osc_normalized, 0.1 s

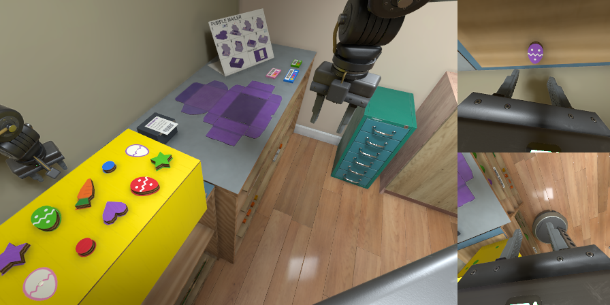R 437 -364 349, 0 0 -100, -81 -59 0, 50. L 718 371 115, 33 16 -93, -43 90 0, 58. Base. Head -18 47. Camera 127 -24 674, 65 -21 -73, -31 -95 0

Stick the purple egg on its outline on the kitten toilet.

[0.000, 0.000, 0.000, 0.000, 0.000, 0.000, 0.09, -0.003, 0.000, -0.037, 0.000, 0.000, 0.000, -0.06, 0.000, 0.000, 0.000, 0.000, 0.000]
